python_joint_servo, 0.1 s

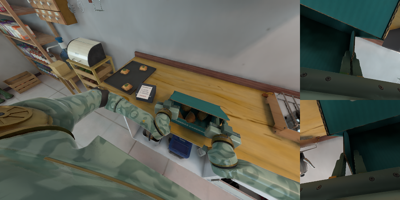R joints 56 42 -98 125 3 -105 134, 473 -148 129, 98 -1 -21, 1 100 3, 20. L joints 56 30 -96 118 10 -115 143, 483 99 129, 98 6 -21, -9 99 -14, 2. Torso joints 417. Base. Head 28 50. Camera 110 36 550, 57 30 -77, 47 -88 0
right.servo_j([0.975, 0.726, -1.705, 2.173, 0.046, -1.836, 2.333])
right.gripper.move(0.020)
left.servo_j([0.969, 0.519, -1.676, 2.054, 0.167, -2.016, 2.495])
left.gripper.move(0.002)
torso.move(0.417)
base.move(0.000, 0.000, 0.000)
head.move(0.489, 0.872)

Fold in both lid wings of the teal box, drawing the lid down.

right.servo_j([0.970, 0.783, -1.757, 2.292, 0.031, -1.892, 2.299])
left.servo_j([0.967, 0.517, -1.681, 2.046, 0.154, -2.015, 2.502])
left.gripper.move(0.000)
torso.move(0.419)
